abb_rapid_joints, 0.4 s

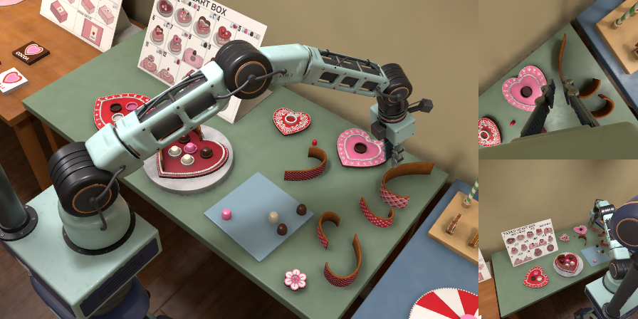R joints 21 63 -17 53 22 51 -16, 686 -342 86, 25 -10 -96, -38 -93 0, 19. Torso joints 417. Base. Camera -253 -627 1074, 51 44 -74, 65 -76 -1
MoveAbsJ [20.7,62.9,-17.2,52.9,21.6,51.3,-16.1], vmax, fine, tool0;
g_MoveTo 19.2;
Set_torso [417.5];
Set_base [0.0,0.0,0.0];

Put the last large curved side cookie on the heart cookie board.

MoveAbsJ [21.6,65.3,-17.6,48.3,21.6,53.0,-14.8], vmax, fine, tool0;
Set_base [-0.1,0.1,0.0];
